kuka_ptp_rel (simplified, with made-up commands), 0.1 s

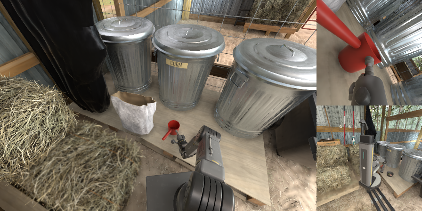R joints 29 110 12 70 134 83 -79, 581 -61 81, 98 22 1, 6 -32 95, 0. Torso joints 113. Base. Head -6 48. Camera 18 144 1037, 66 -7 -74, -10 -99 0

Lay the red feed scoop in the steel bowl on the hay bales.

PTP_REL {A1 0.29, A2 -2.74, A3 0.38, A4 3.72, A5 0.28, A6 0.31, A7 -1.08}
